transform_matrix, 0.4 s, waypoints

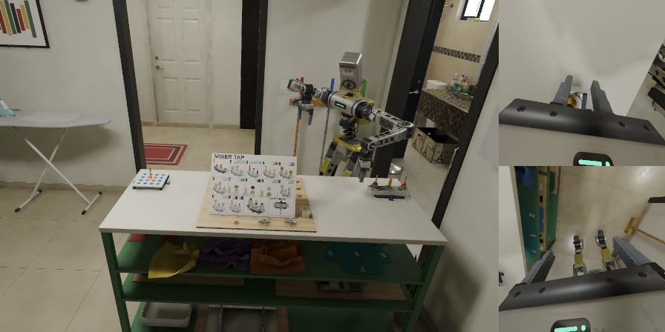R 404 8 263, 0 0 -100, 0 -100 0, 110. L 359 542 85, 0 0 -100, -57 -82 0, 35. Base. Camera 1622 1713 927, -39 -81 -44, -91 42 3
right matrix: 1.000 -0.002 0.000 0.404 -0.002 -1.000 0.000 0.008 0.000 0.000 -1.000 0.263; gripper: 0.110
left matrix: 0.818 -0.575 -0.004 0.359 -0.575 -0.818 0.001 0.542 -0.004 0.001 -1.000 0.085; gripper: 0.035
base: 0.000 0.000 0.000

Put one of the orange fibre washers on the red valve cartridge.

left matrix: 0.820 -0.573 -0.003 0.359 -0.573 -0.820 0.001 0.542 -0.003 0.001 -1.000 0.085
base: 0.024 -0.001 -0.060
